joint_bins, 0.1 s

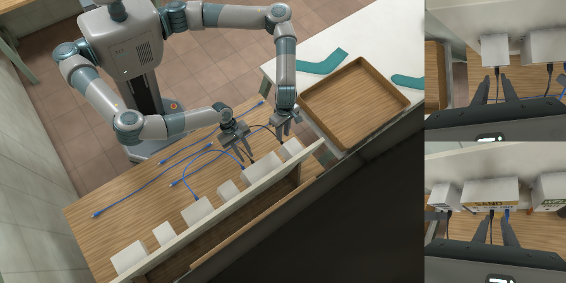R joints 98 -6 -103 78 -115 64 -80, 717 216 238, 56 20 -80, -1 -97 -25, 32. L joints 107 53 -111 90 -92 70 -135, 717 413 238, 28 4 -96, 13 -99 -1, 32. Torso joints 726. Base. Camera 989 -157 1396, -32 22 -92, 51 86 3

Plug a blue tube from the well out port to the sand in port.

129 130 129 131 131 135 139 64 130 130 126 134 123 132 142 64 128 128 128 128
